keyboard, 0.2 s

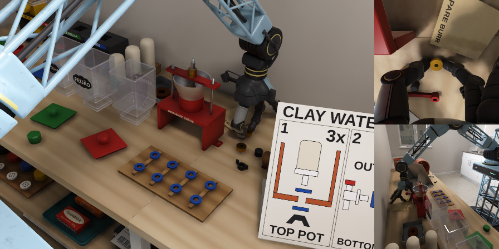R 193 703 941, 0 100 0, 65 1 76, 25, tips 0 -26 176, 30 122 159, 0 23 178, -30 124 157. Camera 728, 1 59 80, 100 -2 0

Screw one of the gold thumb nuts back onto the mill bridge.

> x16 thumb 0 5 -2 index 0 -3 3 middle 0 -8 -3 ring 0 -3 2
